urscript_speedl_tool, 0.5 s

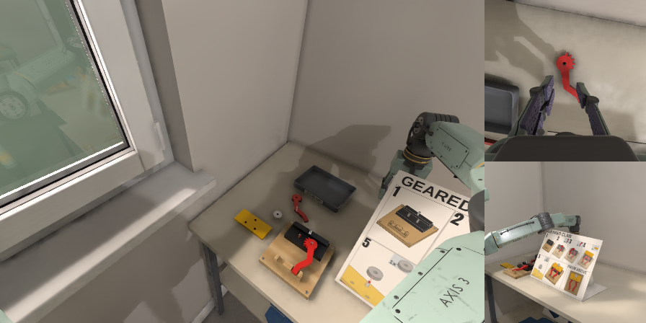R 477 530 479, 0 100 0, 85 0 -53, 40. Base. Camera 571, 0 64 77, 100 0 0

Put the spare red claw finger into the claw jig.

speedl(in_tool([0.006, 0.004, 0.002, 0.00, 0.00, 0.01]), a=5)
rq_move(170)
set_base([0.000, 0.000, 0.000])
